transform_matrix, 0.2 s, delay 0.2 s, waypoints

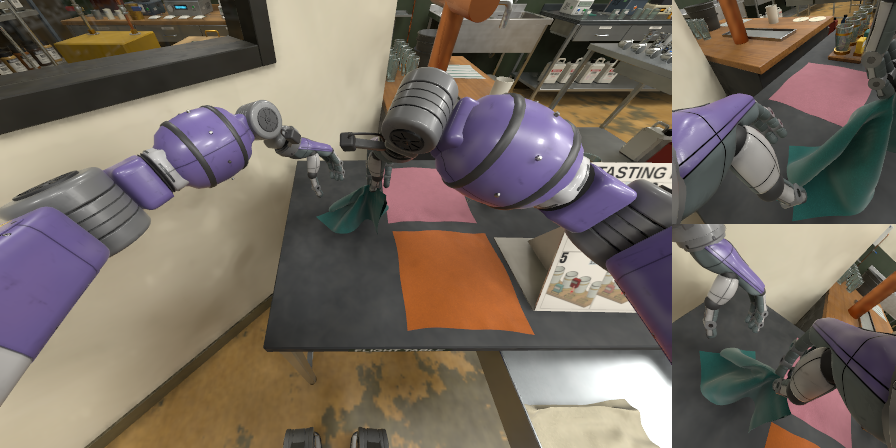R 525 -81 1018, 0 0 -100, 100 0 0, 0, tips 17 43 123, 21 59 124, 4 50 125, -13 52 121. L 610 15 952, -25 -30 -92, -80 60 2, 68, tips 15 -5 124, 21 -88 125, 4 -88 125, -13 -89 121. Base. Head 0 50. Camera 155 0 1330, 64 0 -77, 0 -100 0
right matrix: -0.003 1.000 -0.003 0.525 1.000 0.003 -0.002 -0.081 -0.002 -0.003 -1.000 1.018; gripper: 0.000; thumb: 0.017 0.043 0.123; index: 0.021 0.059 0.124; middle: 0.004 0.050 0.125; ring: -0.013 0.052 0.121
left matrix: -0.552 -0.796 -0.246 0.610 -0.738 0.604 -0.300 0.015 0.388 0.016 -0.922 0.952; gripper: 0.068; thumb: 0.015 -0.005 0.124; index: 0.021 -0.088 0.125; middle: 0.004 -0.088 0.125; ring: -0.013 -0.089 0.121
base: 0.000 0.000 0.000
head: -0.001 0.871

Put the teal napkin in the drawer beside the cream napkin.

right matrix: -0.003 1.000 -0.003 0.526 1.000 0.003 -0.001 -0.081 -0.001 -0.003 -1.000 1.018; gripper: 0.001; thumb: 0.016 0.047 0.121; index: 0.021 0.060 0.124; middle: 0.004 0.047 0.124
left matrix: -0.594 -0.755 -0.278 0.616 -0.686 0.656 -0.314 0.002 0.419 0.004 -0.908 0.931; index: 0.021 -0.087 0.126; ring: -0.012 -0.088 0.122
base: -0.001 0.000 0.000
